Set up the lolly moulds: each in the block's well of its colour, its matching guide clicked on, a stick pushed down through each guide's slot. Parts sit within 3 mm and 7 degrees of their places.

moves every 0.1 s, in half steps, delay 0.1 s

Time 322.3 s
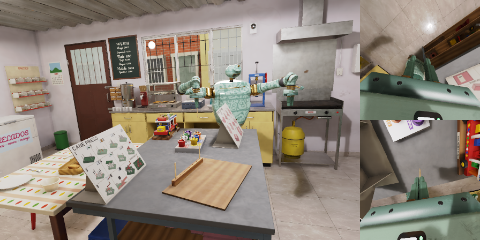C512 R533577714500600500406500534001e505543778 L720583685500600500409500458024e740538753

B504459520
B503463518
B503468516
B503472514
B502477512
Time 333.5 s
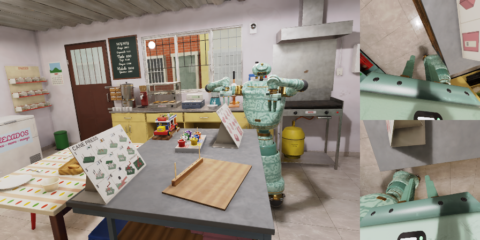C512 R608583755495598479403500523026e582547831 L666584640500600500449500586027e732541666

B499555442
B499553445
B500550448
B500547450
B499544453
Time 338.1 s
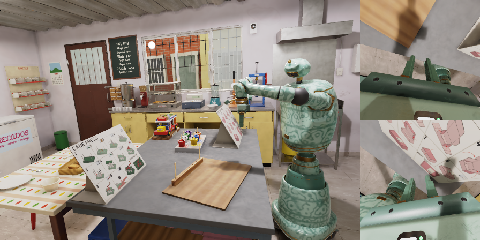C512 R622583675482598488445500584026e655547748 L584584551500600500522500598027e650541524

B527562475
B527562476
B527561476
B526561476
B525560477
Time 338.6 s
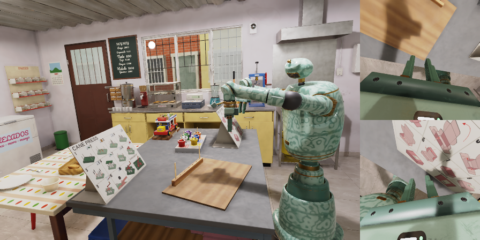C512 R611583650481598490453500588026e652547719 L563584530500600500531500595027e625541498

B525558478
B525556478
B524554479
B522552480
B521550481
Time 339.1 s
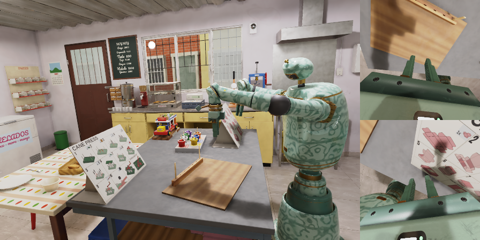C512 R600583628481598492461500592026e646547693 L541584512500600500539500592027e601541475

B520548481
B519545482
B518542484
B517540485
B516537486
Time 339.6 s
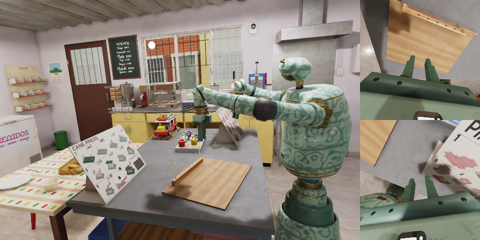C512 R589583610480598493468500595026e640547673 L522584500500600500546500589027e579541458

B514533487
B512530489
B511526490
B510523491
B508519492
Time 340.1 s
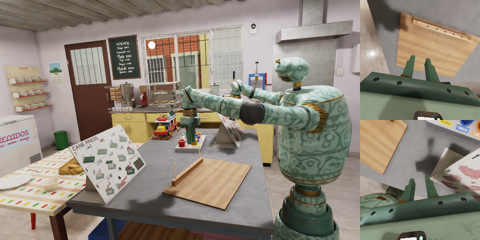C512 R581583599480598494472500596026e635547659 L509584491500600500550500587027e564541447

B506515494
B505512496
B503508497
hold
hold
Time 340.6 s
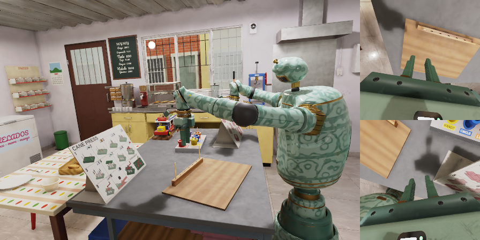C512 R578583594480598495474500597026e633547653 L503584488500600500552500586027e557541443

hold
hold
hold
R490502492500496500500 L494510504
R476508483500490500500 L486522512
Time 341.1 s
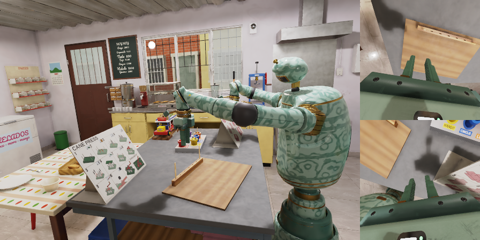C512 R578583594480598495474500597026e633547653 L503584488500600500552500586027e557541443

R453516469500482498500 L469544519
R435520456500474498500 L459560525
R427524450500472500500 L453568527500498500500
R423526448500470502500 L455564529502498502500
R422526446500468502500 L469548523
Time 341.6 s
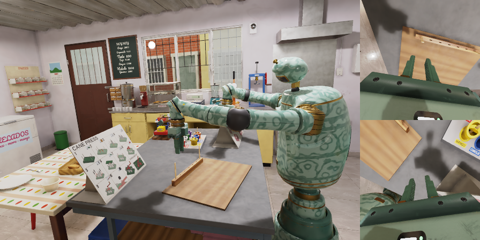C512 R564588585483598491457501590026e618550645 L494597493501600499551500586027e553549453

R422524446500468502500 L482530513
R422524446500468502500 L490514504
R422526446500468502500
R422526446500470504500
R422526446498470504500
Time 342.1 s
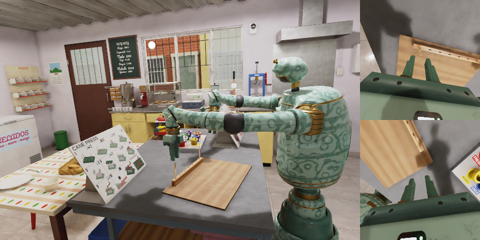C512 R542595570487598487432501573026e600558627 L489604497500600500551500586027e552553461

R423524448498470504500
R429522452500472504500
R449516465500480504500
R469510477500488504500
R484504492
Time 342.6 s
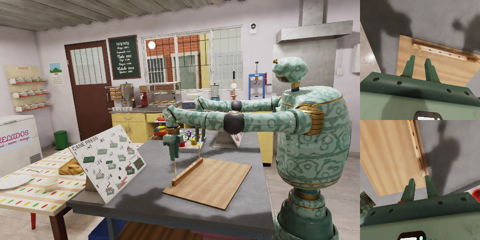C512 R524602557490598483415501553026e589563604 L489604497500600500551500586027e552553461

R496500498500498502500
R500498500
hold
L500500500
R502506500 L500508502
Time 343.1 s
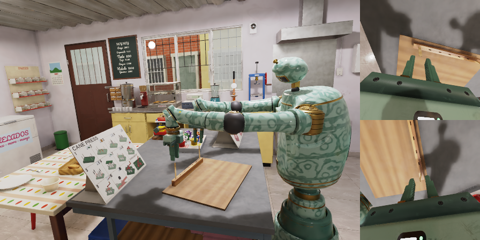C512 R522603555490598483414500551026e589563601 L489604497500600500551500586027e552553461

R504518502 L500520504
R504534502 L498534504
R504544502 L498542502
R504538500 L500536500
R502526500 L502526500
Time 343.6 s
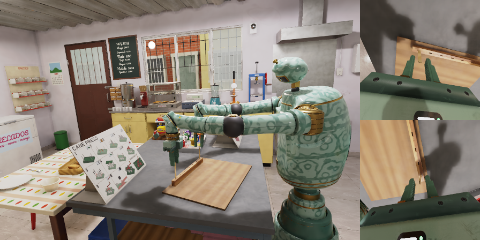C512 R522611556490598483414500551026e589568603 L489613497500600500551500586027e552557462

R502512500 L502512500
hold
hold
R500498500500500500473 L500498500500500500473
hold
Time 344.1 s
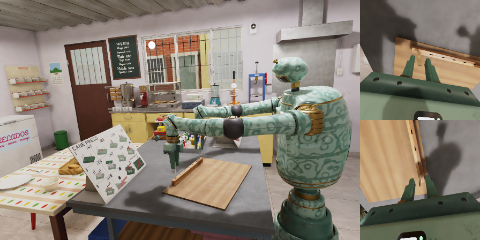C512 R522614556489598483414500551026e590570603 L489615497500600500551500586021e552559462

hold
hold
R502496500 L502496502
R502484500 L502484500
R502464500 L504464500
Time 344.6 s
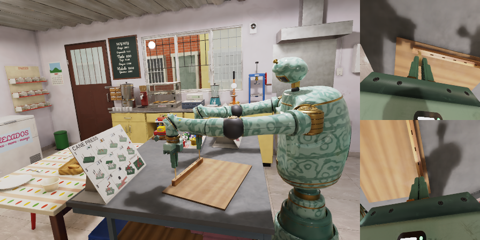C512 R522613556490598483414500551001e589570602 L488615497500600500551500586009e552559462

R504436502 L506434500
R512416506 L514414500500504500500
R539424519 L546422501500516500500
R569444534 L578442502500526500500e510464426
R587456543 L596454503500532498500
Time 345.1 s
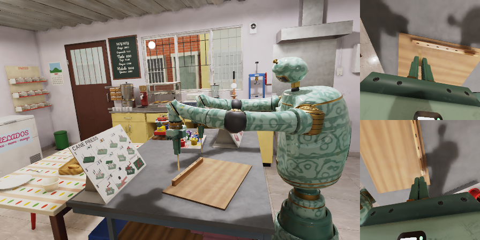C512 R528596559489598483414499551001e590561607 L495597498499600500558501581009e552551457

R591460545 L602460503498534498500
R591462545 L602460503498534498500
R589462545e550480569 L600460503500534496500
R589462545 L600460503500534496500
R589462545 L598460503498534498500
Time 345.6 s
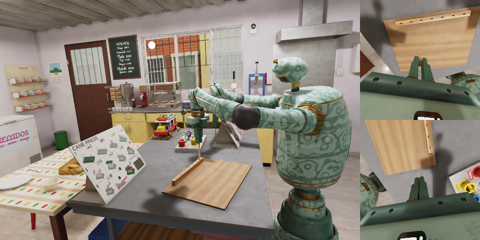C512 R552584571488598482414499551001e603555630 L522585500499600501581500559009e558543439

R587464543 L596462503498534498500
R581466538 L592464503500532498500
R561474530 L570472502500524498500
R539484519 L544484501498516498500
R520492509 L520494501
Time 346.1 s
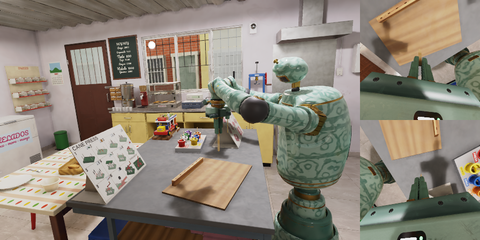C512 R572576581488598482414499551001e618548644 L544576501499600500594501535009e563536433

L506498500
hold
hold
hold
B500498500
B499495500
